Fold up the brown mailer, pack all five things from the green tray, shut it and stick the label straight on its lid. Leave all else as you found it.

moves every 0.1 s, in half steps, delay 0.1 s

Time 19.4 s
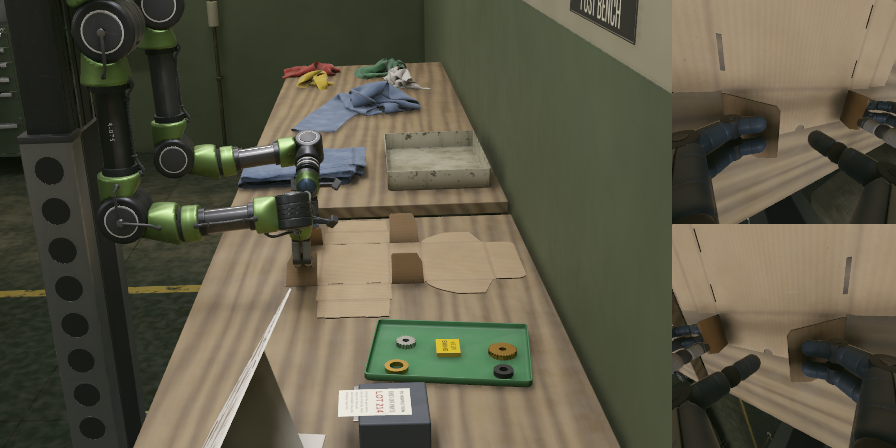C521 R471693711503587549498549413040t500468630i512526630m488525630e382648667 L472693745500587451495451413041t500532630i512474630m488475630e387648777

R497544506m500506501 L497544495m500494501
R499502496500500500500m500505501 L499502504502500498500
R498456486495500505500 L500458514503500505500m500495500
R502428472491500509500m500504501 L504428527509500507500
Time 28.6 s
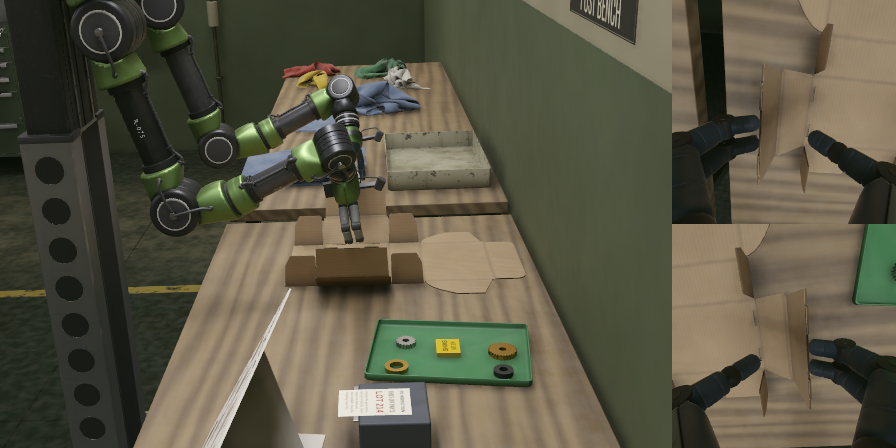C521 R500671681516599500496501400046t500468630i512531631m488531631e410645666 L504671773516599498496499400046t500532630i512469631m488469631e415644781

hold
hold
L498498500
hold
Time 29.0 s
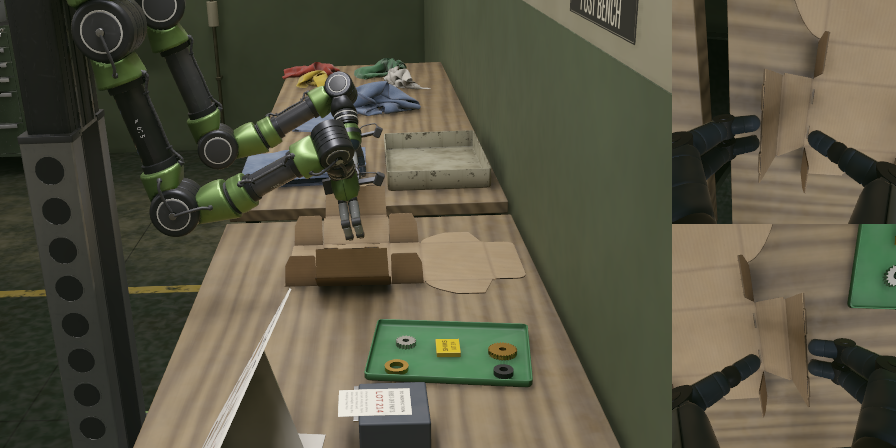C521 R501670681517598499496500400046t500468630i512531631m488531631e409645666 L504670773518598499496500400046t500532630i512469631m488469631e415645781

hold
R499500552499500504500t500505500i500495500m500495500 L451498487t500495500i500505500m500505500
R499502603501500510500 L407500475500500502500
R499504647500500514500t500505500i500495500m500495500 L366500465t500495500i500505500m500505500
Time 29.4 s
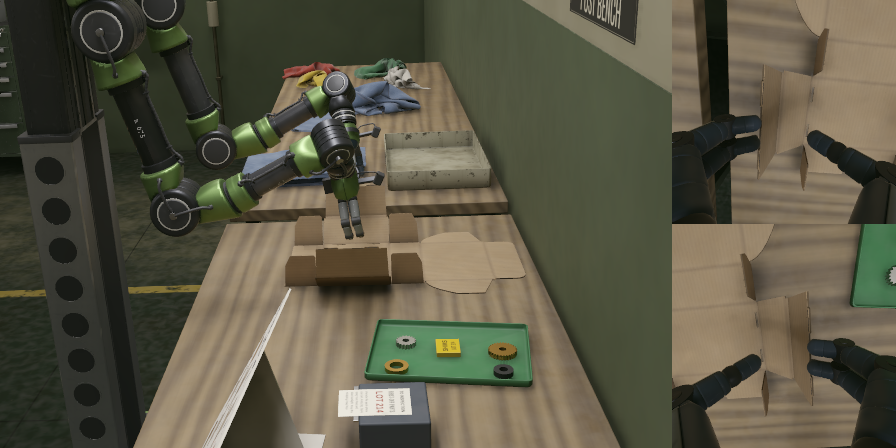C521 R501670684516599499496500400041t500470630i512529631m488529631e410645666 L501670772518598499496500400042t500530630i512471631m488471631e414645780

R498510657500500514500t500505500i500495500m500495500 L358502464501500504500t500495500i500505500m500505500
R499530647502500512500t500502499i500499499m500498499 L370512465501500508500t500498499i500502499m500502499
R500556629t500506497i500496498m500495498 L392526464500500512500t500493497i500505498m500505498
R501582607501500504500t500502500i500499500m500499500 L418542466500500516500t500498499i500501499m500501499
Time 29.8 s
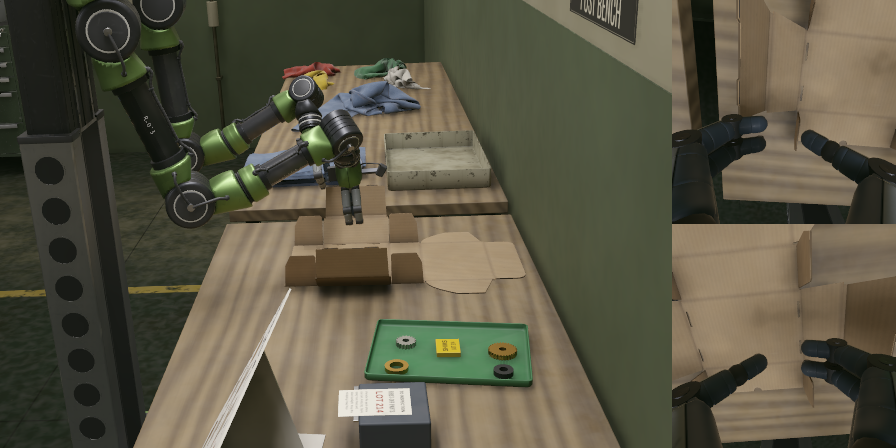C521 R501673709509600499496499400032t500475629i512525630m488524630e415644672 L480671767515599500496500400032t500525629i512476630m488475630e394648778

R502600587t500504498i500497499m500497499 L438552467500500516500t500495498i500503499m500504499
R500608569t500499501i500499501m500500501 L452560471500500516500t500501501i500500501m500500501
R501612553 L463566477500500514500t500498500i500502500m500502500
R499612532502500498500t500498502m500501501 L474572484t500502502i500499501m500499501
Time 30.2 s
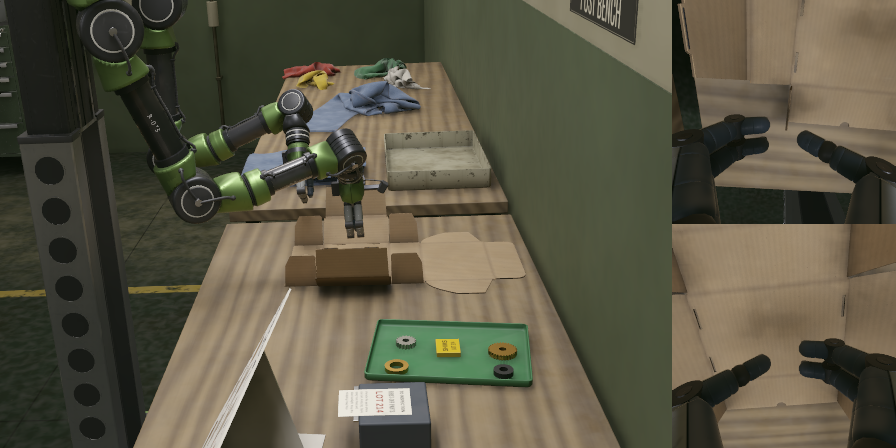C521 R501689723507600499496499400027t500478628i512523630m488522630e416643677 L469679761507600500496500400026t500522628i512478630m488478630e384648777

R500610514 L487576490
R498594502 L495568493
R498574498 L497556493
R498548498 L499534496
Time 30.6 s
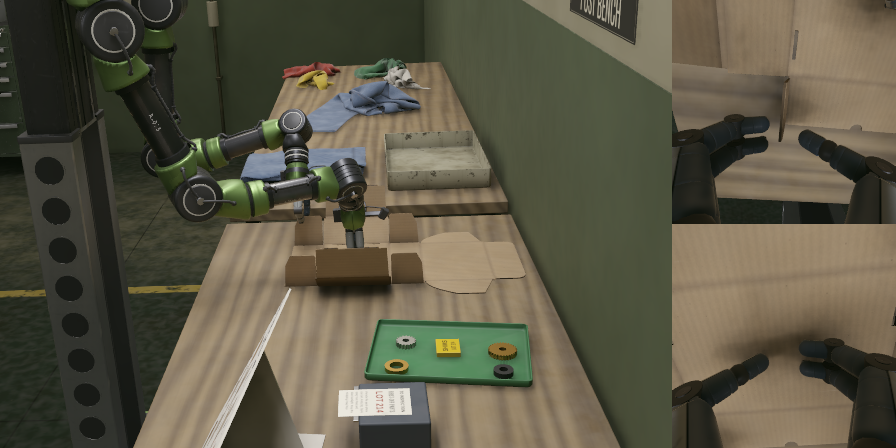C521 R501706726507600499496500400029t500476630i512523630m488522631e416643678 L467691760503600500496500400028t500523629i512478630m488477630e381648777

R497530495 L498518498
Rt500498502 L500508500
R497528493t500497503
Rt500499502i500499500
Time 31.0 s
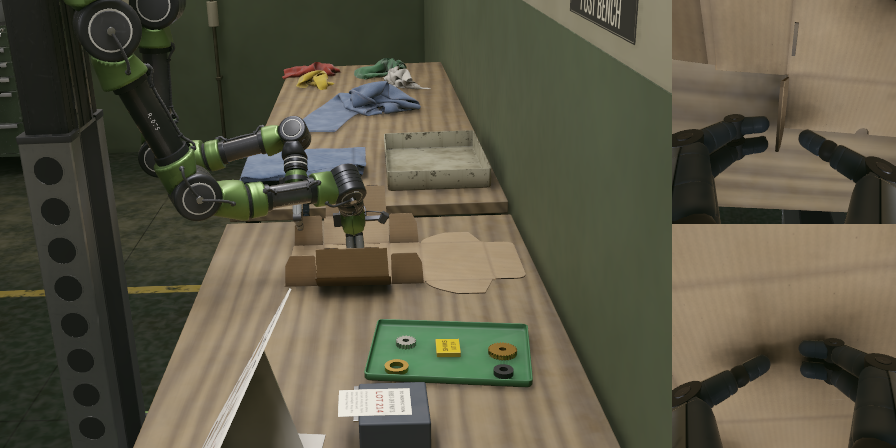C521 R502707727508600501497501400027t500478627i512522630m488523629e417642678 L466694759504600500496500400028t500523629i512478630m488477630e380648777

Rt500501501i500498500m500499501
Rt500503500i500497499m500498501
Ri500497499
Ri500497500
R495524493m500498502
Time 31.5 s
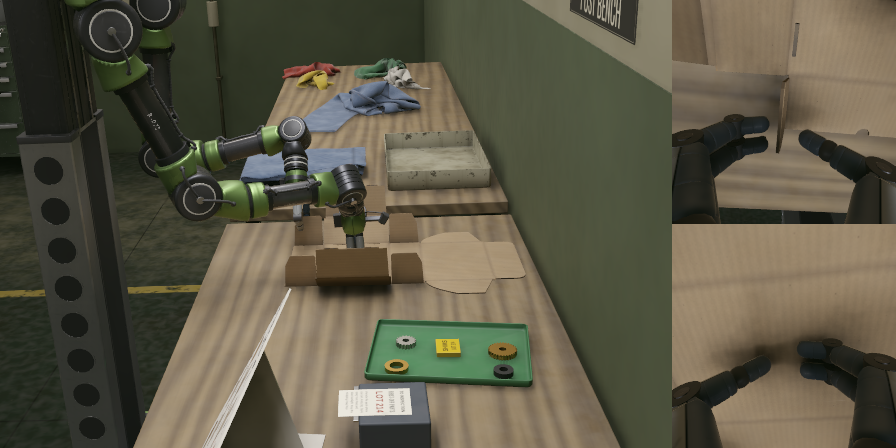C521 R502707727508600501497501400024t500479625i512520629m488522627e417642678 L467695760504600500496500400028t500523629i512478630m488477630e380648777

L504500499
Rt500501502i500500501
L504500499
Ri500501501m500499503
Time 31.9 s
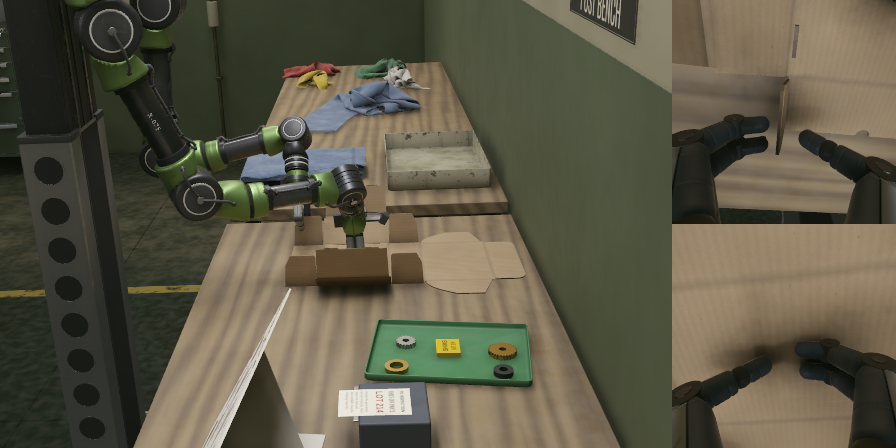C521 R502707727508600501496501400023t500480625i512518629m488522627e417642678 L467695760504600500496500400028t500523629i512478630m488477630e380648777

Rt500500503 L502500498
Rt500499503m500500503
hold
Ri500502501 Lt500492506i500508503m500508503
hold
Rt500498503 Lt500492505i500508503m500508503
Lt500492505i500508503m500508503
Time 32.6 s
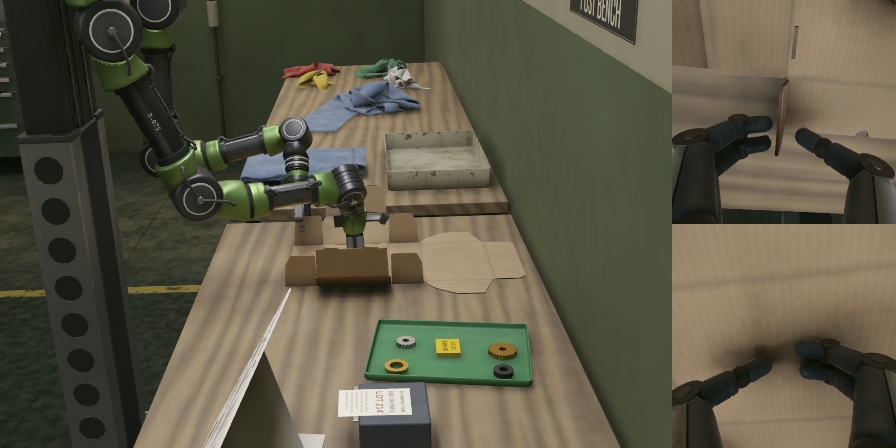C521 R502707727508600501497501400023t500480625i512519629m488522627e417642678 L467695759504600500496500400019t500518634i512482633m488482633e381648777

Lt500491504i500508502m500508502
Lt500491504i500509501m500509501
Lt500488500i500510498m500511498
Lt500487498i500511497m500511497
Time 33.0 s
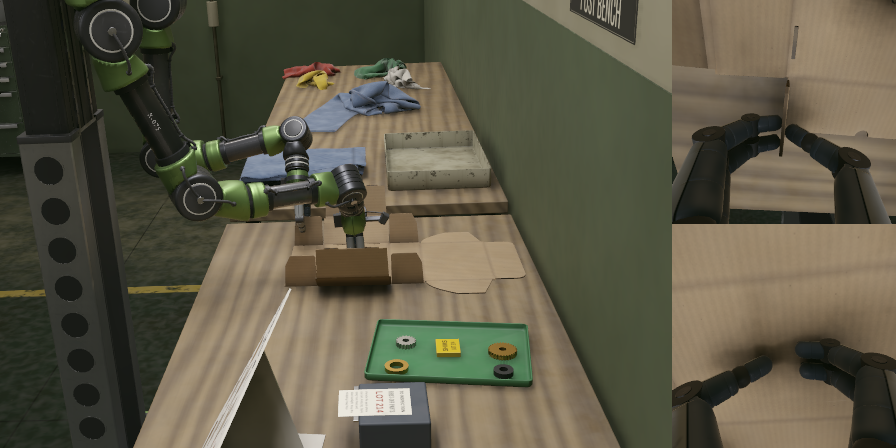C521 R502707727508600501497501400023t500480625i512519629m488522627e417642678 L467695759504600500496500400001t500509639i512491636m488491636e381648777

Lt500486498i500512497m500512496
Lt500485496i500512496m500512495
Lt500484494
Li500512494
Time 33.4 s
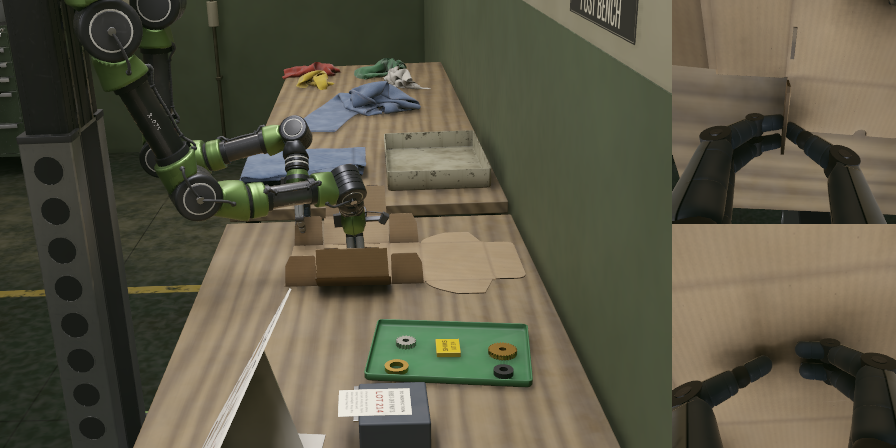C521 R502707727508600501497501400023t500480625i512519629m488522627e417642678 L467694759504600499496500400000t500507644i512493638m488493638e381648777

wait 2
R493528491 L498502498
R492532489 L499498494502498502500
L514486490501498508500
L534472489502498514500
Rt500499503 L554466490501500518500
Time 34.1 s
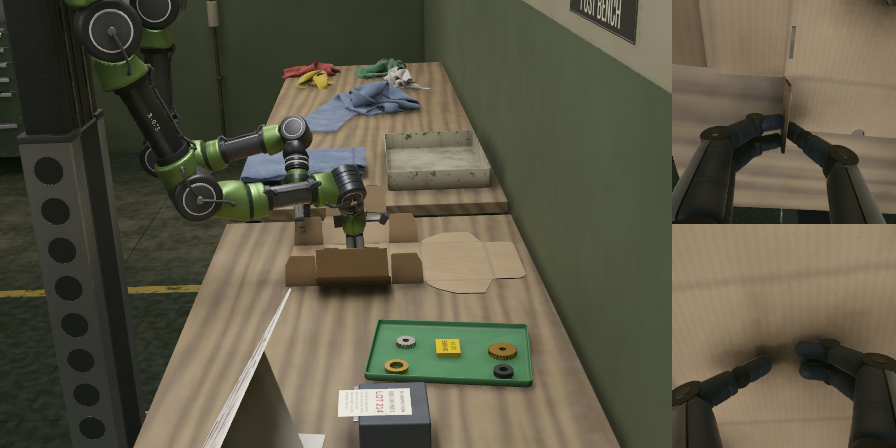C521 R502707727508600501497501400023t500480625i512519629m488521627e417642678 L467694758503600500497500400000t500507644i512492638m488492638e381648777

L566468491501500520500
L574478492501500520500
L578488493501500522500
L580502493501500520500
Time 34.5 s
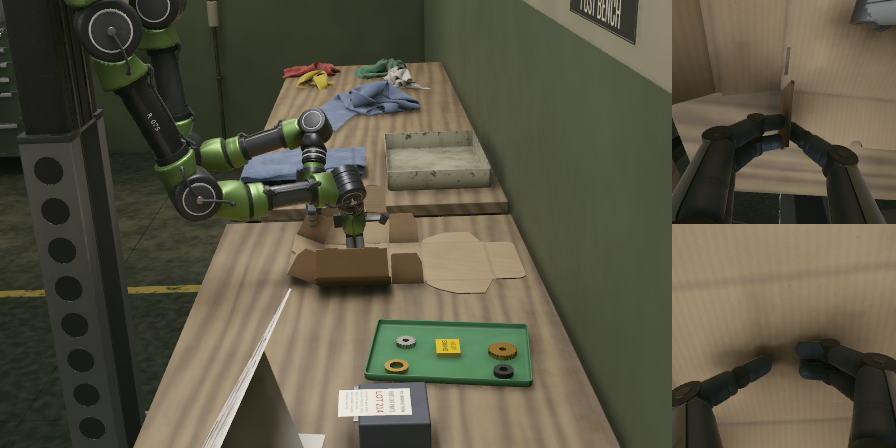C521 R502707727508600501496501400023t500480625i512519629m488521627e417642678 L475689757491600500497500400000t500507645i512494638m488493637e396648777

L579514495501500520500
L573524496501500520500
L565532497501500518500
L547528497502500512500
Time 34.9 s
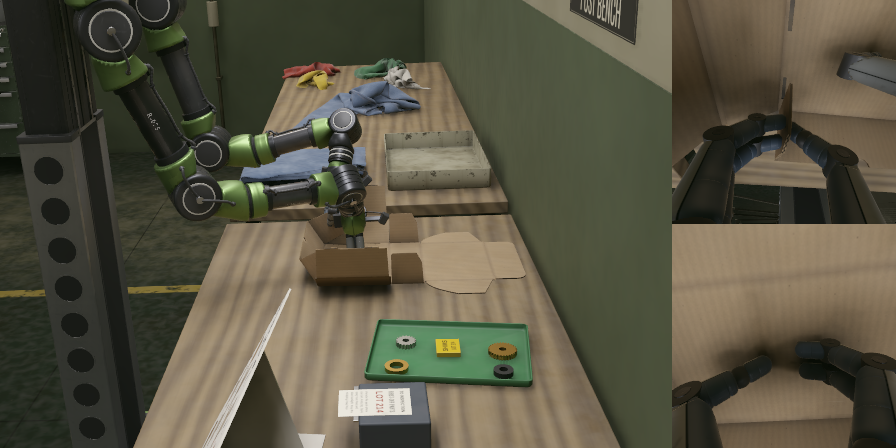C521 R502707727508600501496501400023t500480625i512519629m488521627e417642678 L487690757478598500497500400000t500508645i512494638m488493637e414645776

L531520496501498506500
hold
Ri500501501
hold
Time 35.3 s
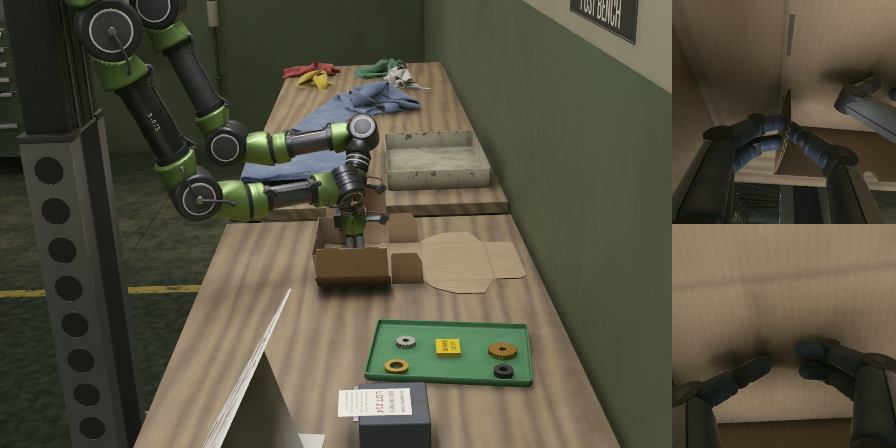C521 R502707727508600501496501400023t500480625i512519629m488521627e417642678 L492693757472596501497500400000t500508645i512494638m488493636e423642776

hold
L502502498501500496500t500491496i500505497m500506498
L500498498501500494500t500499500i500501500m500501500
L498496498501500492500t500501500i500499500m500499500
L498490498501500490500m500501500
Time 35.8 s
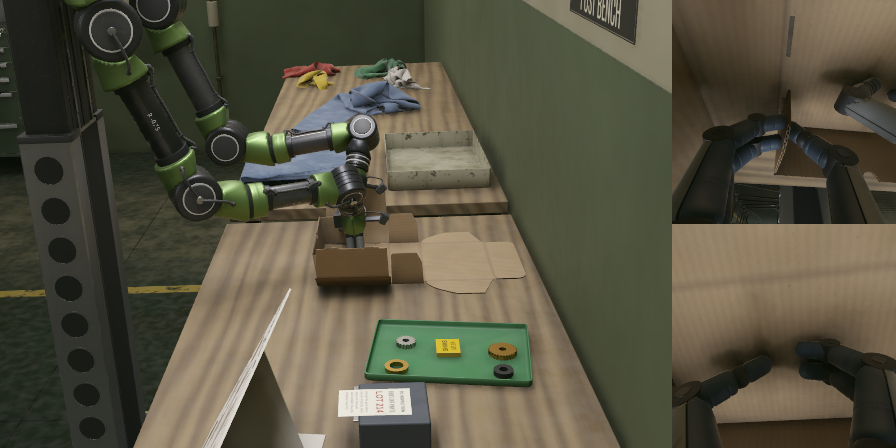C521 R502707727508600501496501400023t500480625i512519629m488521627e417642678 L492693757473596501497500400000t500508645i512494639m488492637e423642776

L500462500499500480500t500499499i500500499m500501499
L510434501498500469500t500501500m500501499
L548428501499500465500t500516502i500495496m500496496
L589442501500500470500t500520502i500494496m500494496
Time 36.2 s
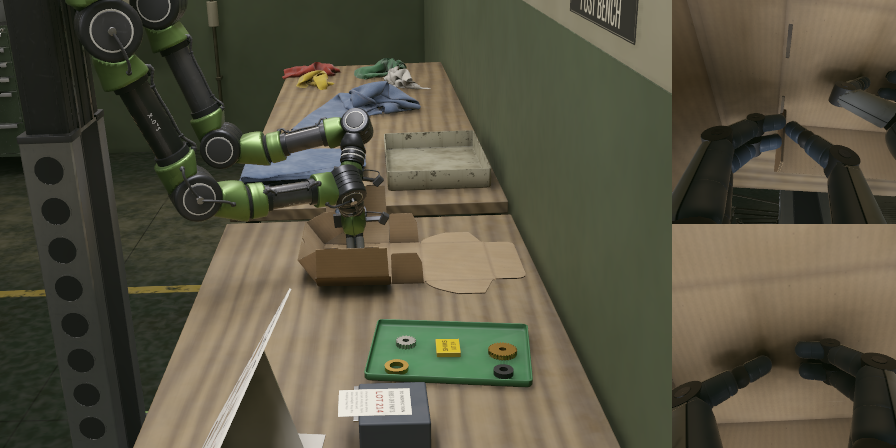C521 R502707727508600501496501400023t500480625i512519629m488521627e417642678 L493688757482598500497500400000t500510645i512493638m488492637e418644776

L627466500499500476500t500521498i500487496m500488496
L647484501499500480500t500515494i500486497m500487498
L656494500499500482500t500509491i500489497m500491498
L652502499501500482500t500504491i500494498
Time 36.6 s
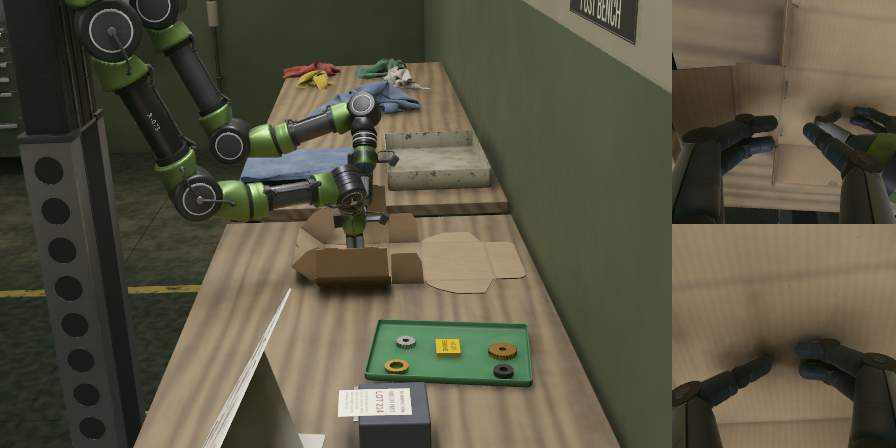C521 R502707727508600501496501400023t500480625i512519629m488521627e417642678 L510680757497600500497500400032t500532644i512483633m488482632e428640776

L628524498500500486500t500500490
L595552497500500488500t500497491i500500499
L555580498t500495494
L525594497t500494497
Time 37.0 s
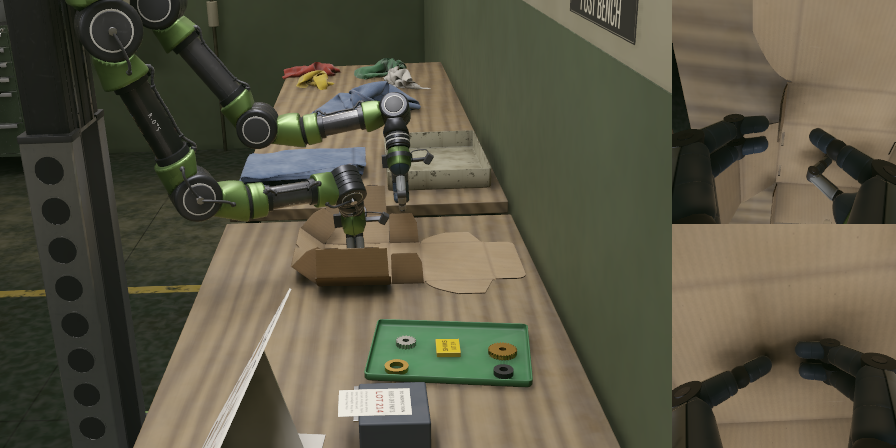C521 R502707727508600501496501400023t500480625i512519629m488521627e417642678 L532683757505600500497500400039t500534633i512477631m488477631e444631776

L507590497t500494499
L501574494t500494500
L501548494t500495500
L501526496
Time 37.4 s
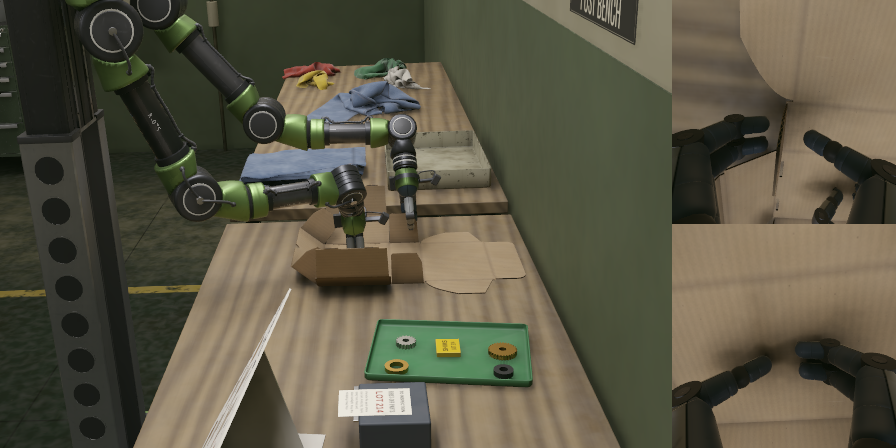C521 R502707727508600501496501400023t500480625i512519629m488521627e417642678 L535697757507600500497500400032t500527630i512478631m488477631e447628776

hold
hold
L498502500
hold
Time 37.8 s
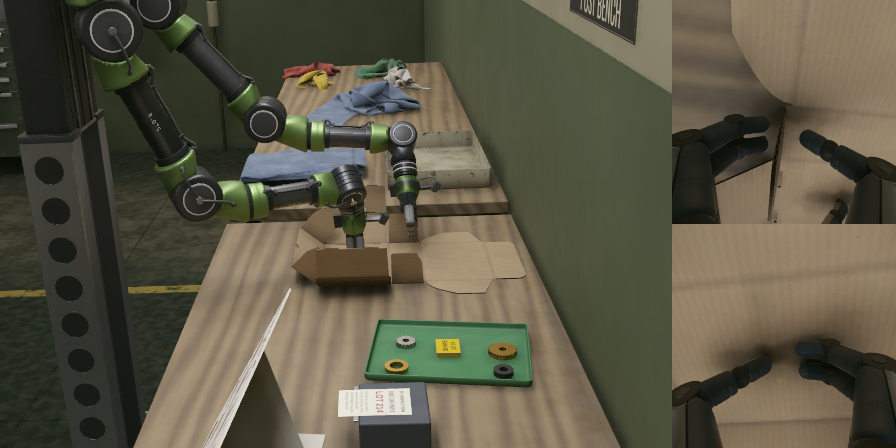C521 R502707727508600501496501400023t500480625i512519629m488521627e417642678 L535700757507600500497500400029t500524630i512478631m488477631e448628776

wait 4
L500502498
hold
hold
hold
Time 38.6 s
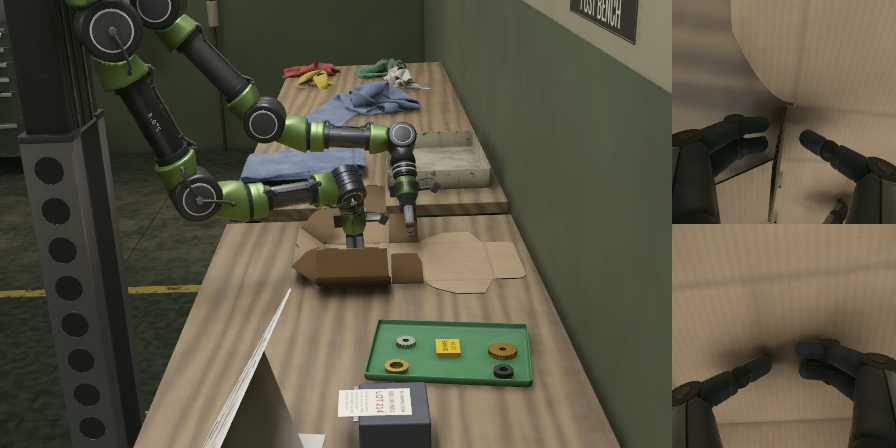C521 R502707727508600501496501400023t500480625i512519629m488521627e417642678 L535701757507600500497500400029t500524630i512478631m488477631e447628776

Lt500497506i500508503m500508503
Lt500492506
Lt500492506i500508503m500508503
Lt500492505i500508503m500508503
Lt500492504i500508502m500508502
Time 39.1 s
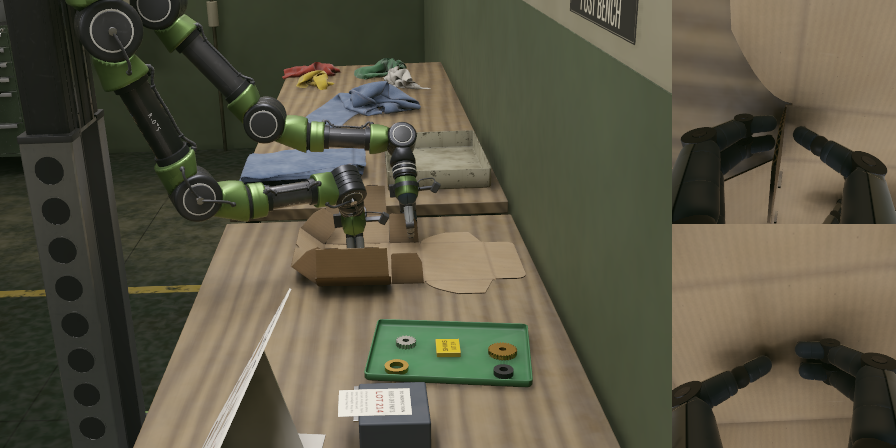C521 R502707727508600501496501400023t500480625i512519629m488521627e417642678 L535701757507600500497500400015t500517636i512485634m488485634e447628776

Lt500491504i500509501m500509501
Lt500489501i500511498m500511498
Lt500486498i500511497m500511497
Lt500485496i500512495m500512495
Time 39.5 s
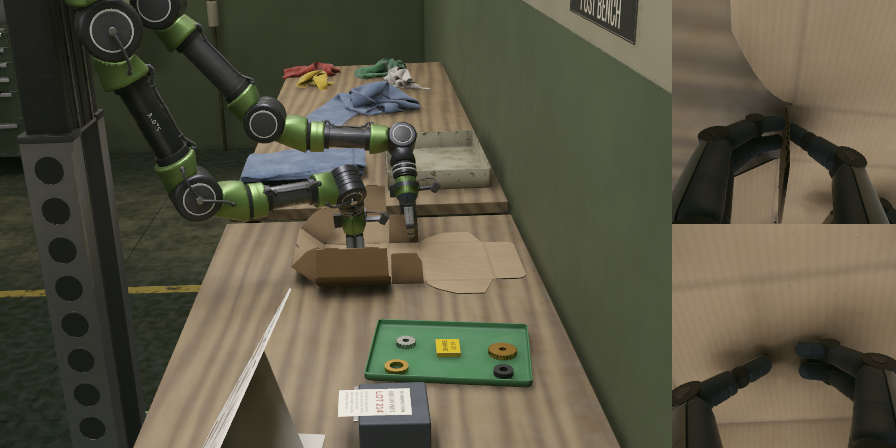C521 R502707727508600501496501400023t500480625i512519629m488521627e417642678 L535700757507600500497500400000t500509641i512494636m488493636e447628776

Lt500483495i500512495m500512495
hold
Lt500483493
L500504502
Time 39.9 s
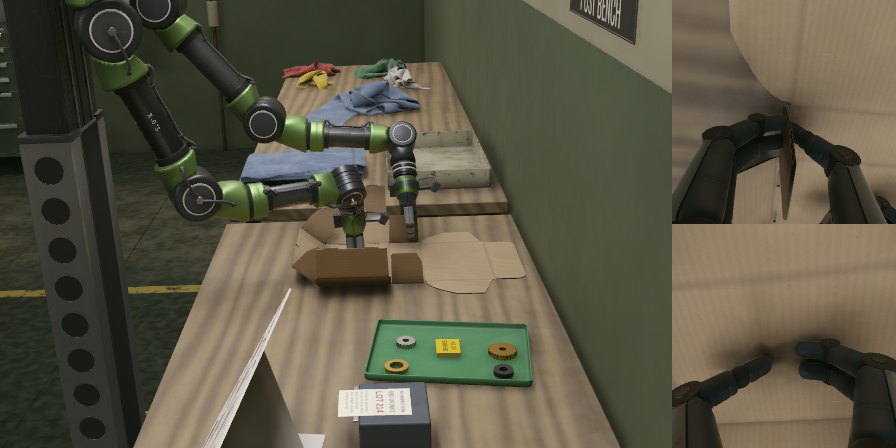C521 R502707727508600501496501400023t500480625i512519629m488521627e417642678 L535700756507600499497499400000t500508644i512495637m488494637e447628776

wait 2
L502504500502502500500
L496496499
L484482500
L469468502
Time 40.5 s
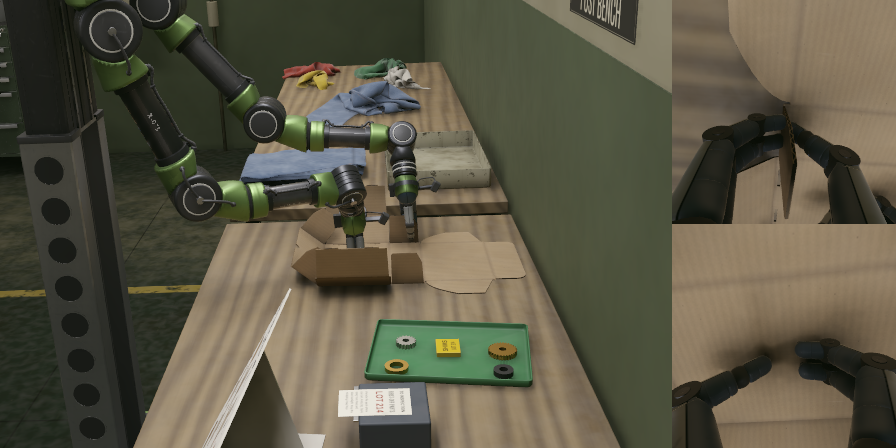C521 R502707727508600501496501400023t500480625i512519629m488521627e417642678 L535700756507600500496500400000t500508644i512494638m488494638e447628776

L455460502500500498500
L445464500500500488500
L441474500498500471500
L439484499498500457500
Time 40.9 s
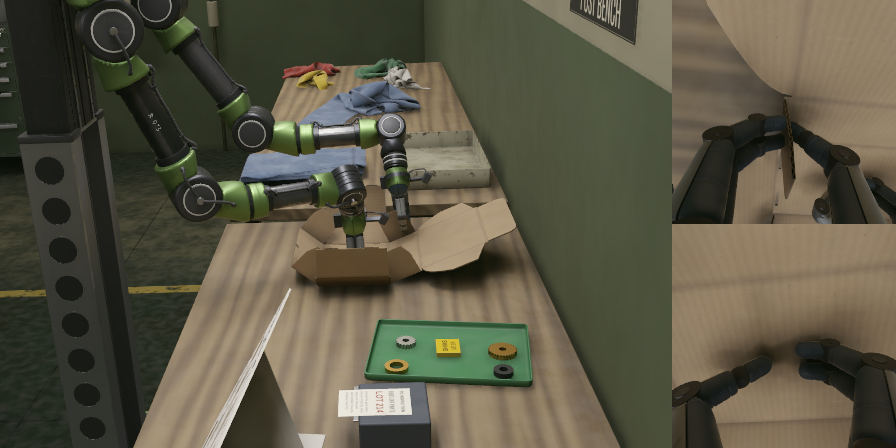C521 R502707727508600501497501400023t500480625i512519629m488521627e417642678 L530694756512599499496500400000t500509645i512495637m488496638e439634776

L441492500497500447500
L443498500498500443500
L446504498498502441500
L450508499498502441500
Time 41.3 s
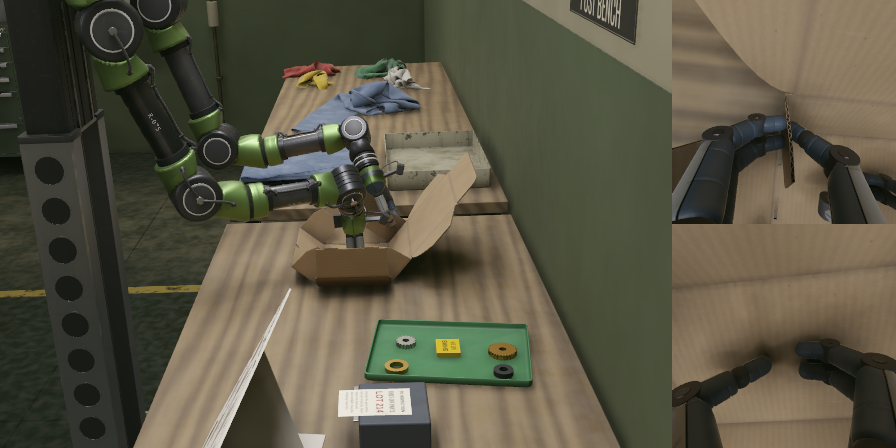C521 R502707727508600501497501400023t500480625i512519629m488521627e417642678 L523691757541591498496500400000t500509645i512495636m488496637e417644777

L452512499498502441500
L454516499498500443500
L454518497498500445500
L460518498498500455500
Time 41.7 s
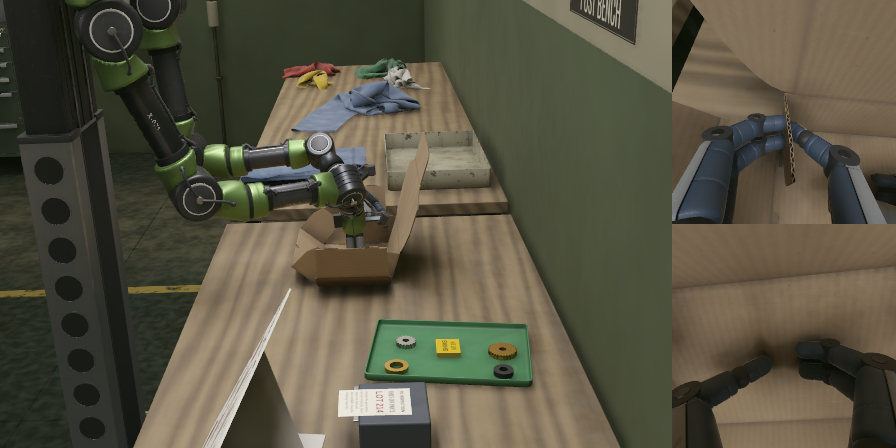C521 R502707727508600501497501400023t500480625i512519629m488521627e417642678 L517692757569572497496500400000t500509645i512495636m488496637e395648777

L472514500500500470500
L482510499
L490506499501500494500
R491532491498500502500
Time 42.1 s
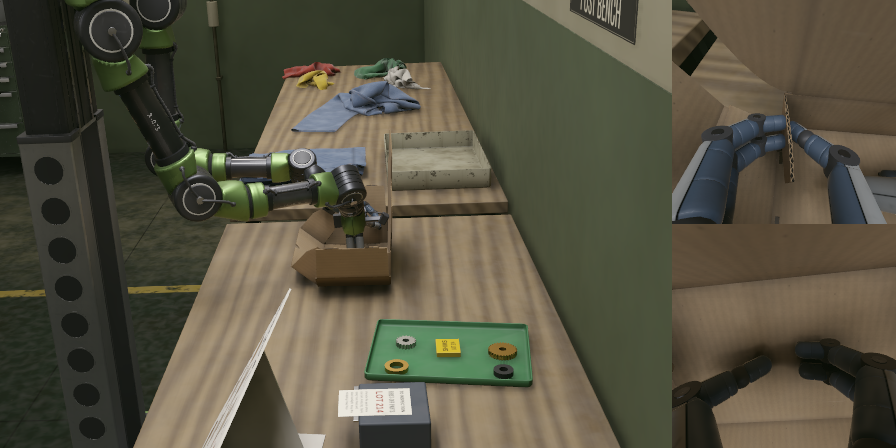C521 R502707727508600501497501400023t500480625i512519629m488521627e417642678 L513693757581559497496500400000t500509645i512495637m488496637e384648777

hold
hold
R492494485
R491454477i500502501m500501503
R483416465t500498503i500503501m500502503
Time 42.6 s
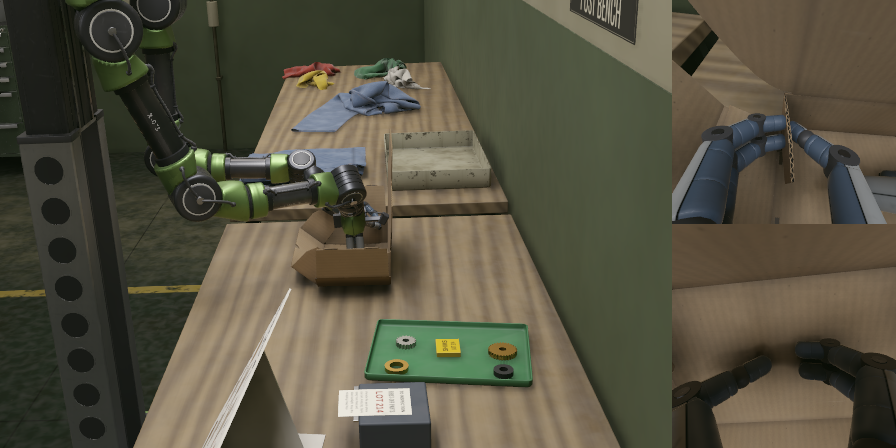C521 R501707726508600501497501400023t500479626i512519629m488521627e417642678 L513693757582558497496500400000t500509645i512495636m488496637e383648777

R474384458t500497502i500504501m500502501
R449380444i500503501
R431388432500500502500
R418404422499498504500
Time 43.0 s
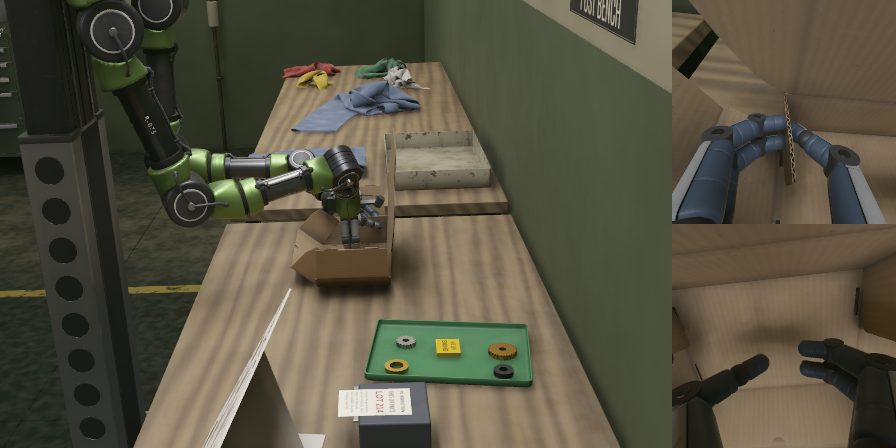C521 R498692720507600500497500400029t500477629i512522630m488523630e411644675 L513693757581558497496500400000t500509645i512495637m488497637e383648777

R413420415499498506500
R414446409
R416472407499500506500
R432512424
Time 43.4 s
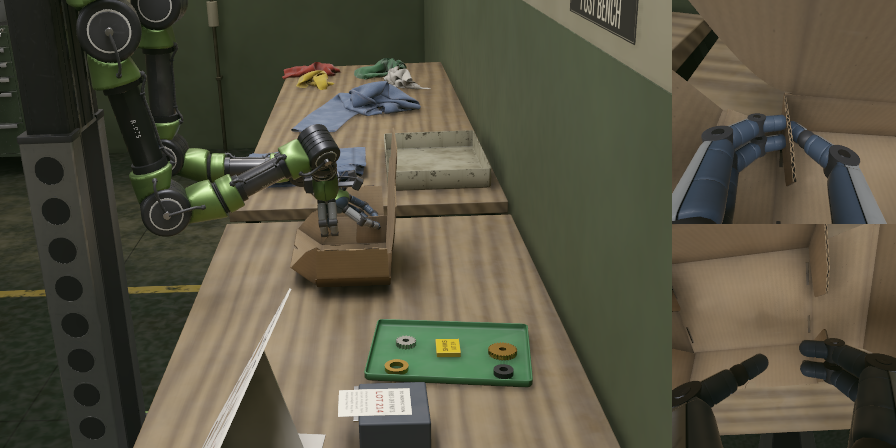C521 R485679707506600501497501400030t500476629i512523630m488523630e400647670 L513693757581558497496500400000t500509645i512495637m488497637e383648777

R449544444
R470562469
R484562488498500502500
R494544497
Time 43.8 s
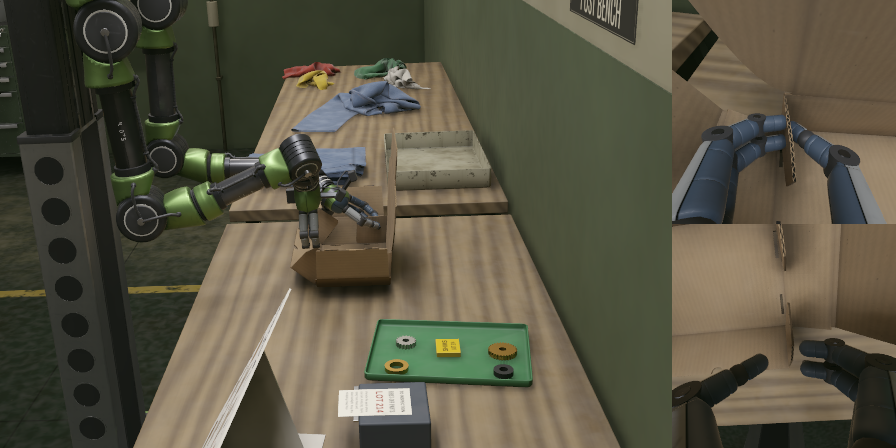C521 R476683697504600501497501400030t500476629i512523630m488523630e390648667 L513693757581558497496500400000t500509645i512495637m488497637e383648777

R498526502
hold
hold
hold
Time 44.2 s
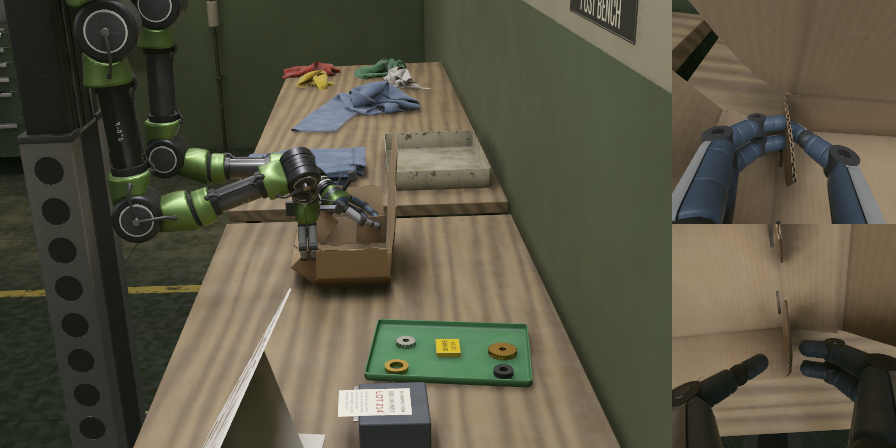C521 R475689696504600500497500400030t500476629i512523630m488523630e389648667 L513693757581558497496500400000t500509645i512495637m488497637e383648777

hold
Rt500508506i500492503m500492503
hold
Rt500508505i500492503m500492503
Rt500508505i500492503m500492503
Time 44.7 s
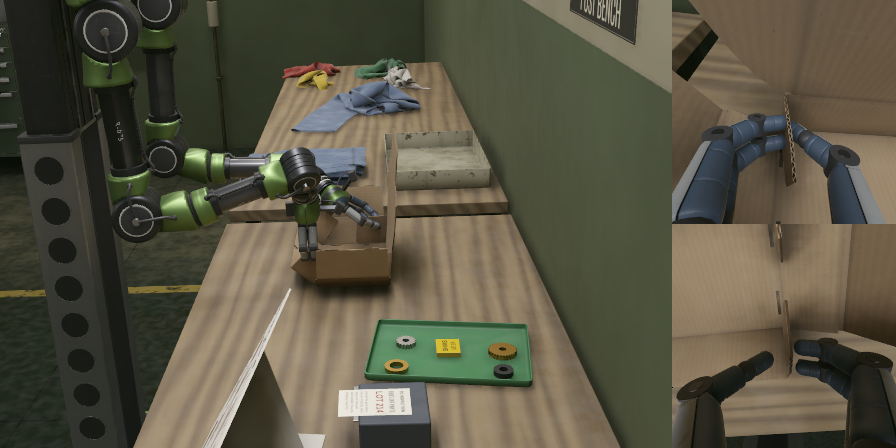C521 R475689696504600500497500400018t500482635i512517633m488517633e389648667 L513693757581558497496500400000t500509645i512495637m488497637e383648777

Rt500508504i500492502m500492502
Rt500509504i500491501m500491501
Rt500511501i500489499m500490499
Rt500513498i500489497m500489497
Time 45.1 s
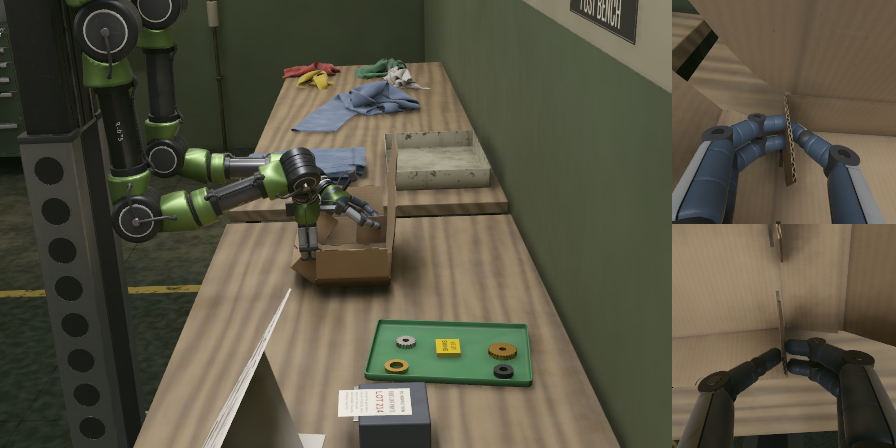C521 R475689696504600500497500400001t500491640i512509636m488509636e389648667 L513693757581558497496500400000t500509645i512495637m488497637e383648777

Rt500514497i500488496m500489497
Rt500516496i500488495m500488496
Rt500516495m500488495
hold
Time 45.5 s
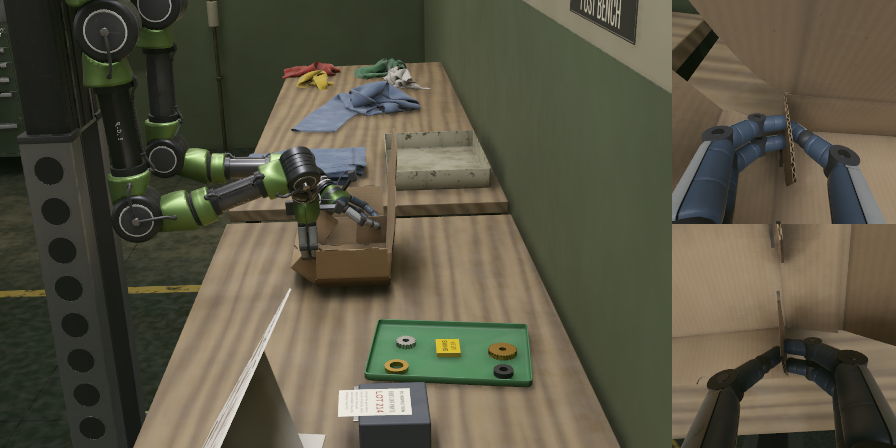C521 R475688697504600500497500400000t500493643i512507638m488507638e389648667 L513693757581558497496500400000t500509645i512495637m488497637e383648777

Rt500515493i500487493
Rm500487493
hold
R498502500
R512502502499500508500
R538504503499500520500
R562510505501500533500
R574520503501500538500
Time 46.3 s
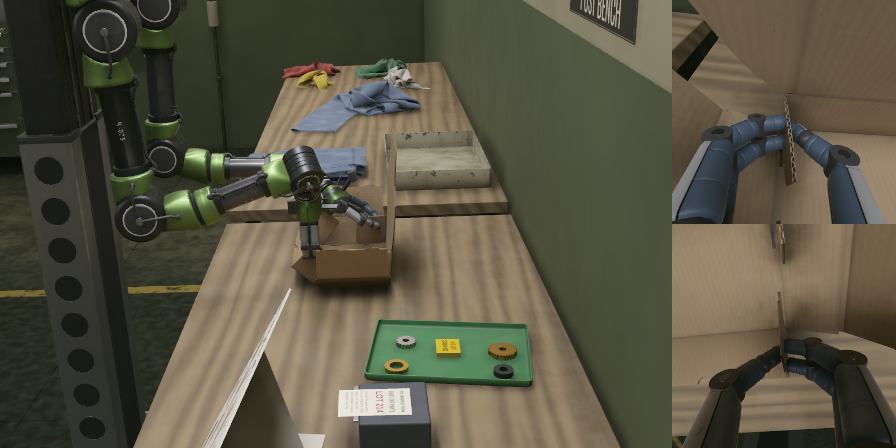C521 R477688697500600500497500400000t500493644i512507638m488507638e392648668 L513693757581558497496500400000t500509645i512495637m488497637e383648777

R573528500501502538500 L498506498500500498500
R563534499501502535500 L496506497501496494500
R545530498500502526500 L495508495500490484500
R526520500 L493508495502482474500
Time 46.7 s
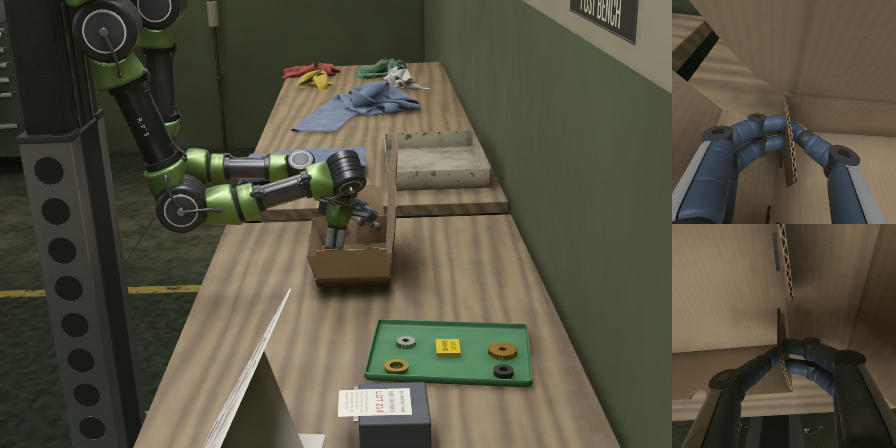C521 R488691697479598501497500400000t500493644i512506638m488507636e414644670 L513693756582557497497500400000t500509645i512495637m488497637e382648777

L490510497501480468500
Rt500516492m500488495 L490512499501482466500
L492514501503488468500
L494516501504492470500
